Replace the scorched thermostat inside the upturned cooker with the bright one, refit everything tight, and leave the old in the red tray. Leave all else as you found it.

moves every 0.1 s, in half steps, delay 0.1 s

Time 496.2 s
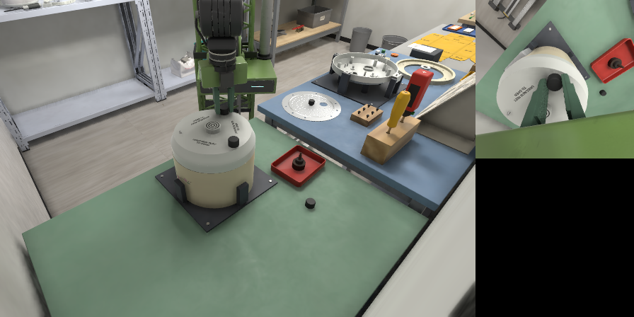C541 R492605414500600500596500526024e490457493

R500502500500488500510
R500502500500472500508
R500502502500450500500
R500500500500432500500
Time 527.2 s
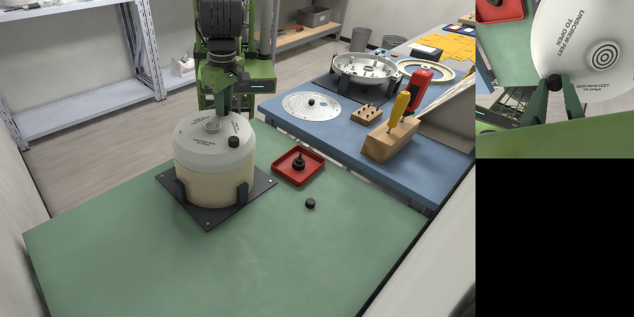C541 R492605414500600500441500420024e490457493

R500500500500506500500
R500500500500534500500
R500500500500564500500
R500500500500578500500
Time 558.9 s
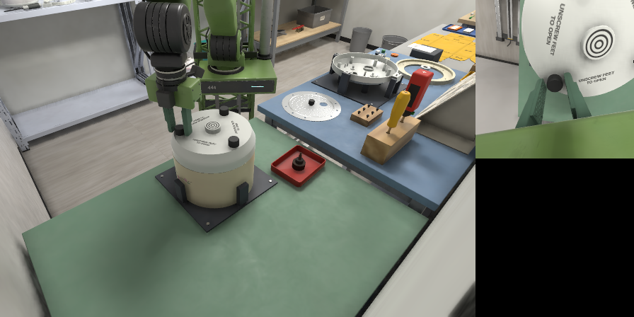C541 R466605392500600500594500465033e477466478

hold
hold
hold
R500500500500502500490
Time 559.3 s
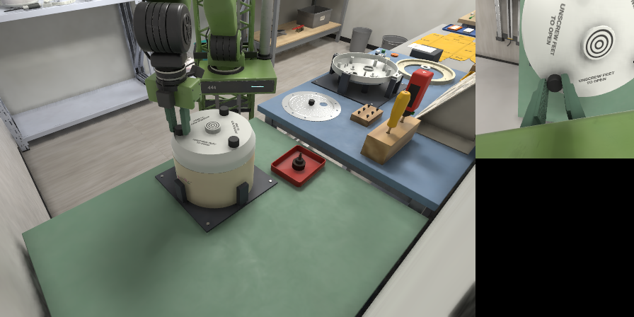C541 R466605392500600500594500465024e477466478

R500500500500526500500
R500500500500558500500
R500500500500576500500
R500500500500580500500
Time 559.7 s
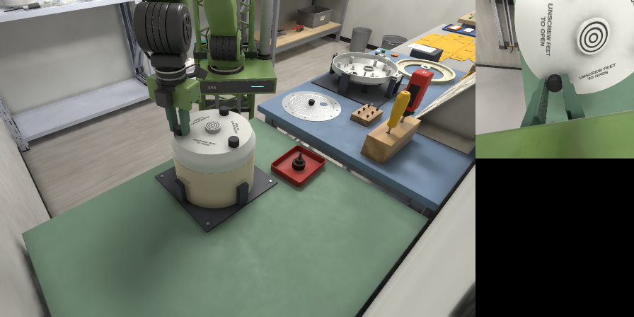C541 R466605392500600500584500446024e477466478

R500500500500582500500
R500500500500582500500
R500500500500580500500
R500500500500580500500
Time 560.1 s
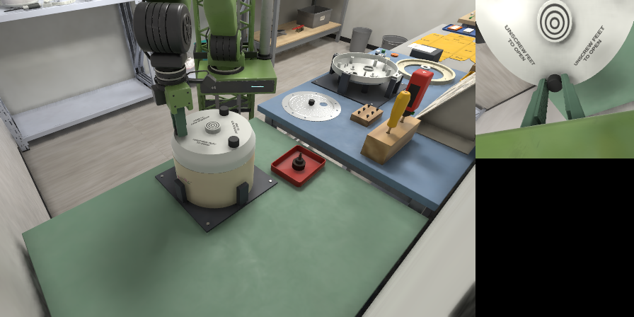C541 R466605391500600500537500407024e477466478

R500500500500582500500
R500500500500582500500
R500500500500582500500
R500500500500580500500
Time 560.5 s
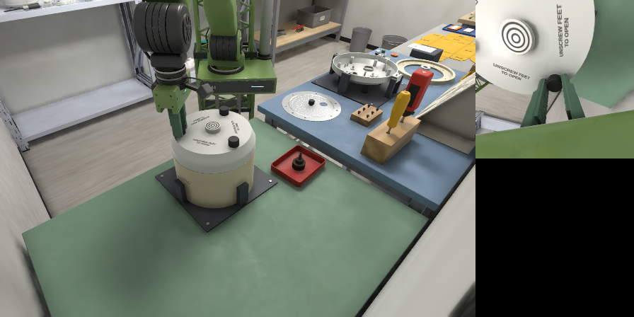C541 R466605391500600500476500403024e477466478

R500500500500580500500
R500500502500582500500
R500500502500582500500
R500500502500582500500
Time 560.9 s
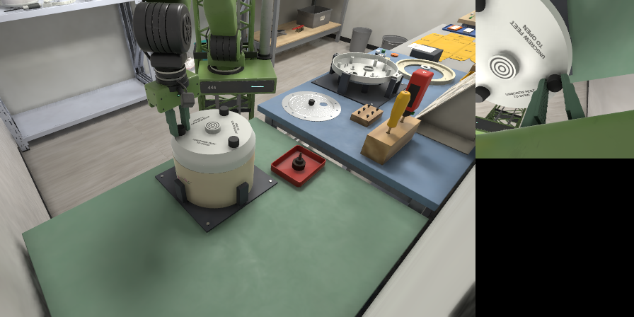C541 R466605391500600500424500434024e477466478

R500500502500580500500
R500500502500580500500
R500500502500582500500
R500500502500582500500
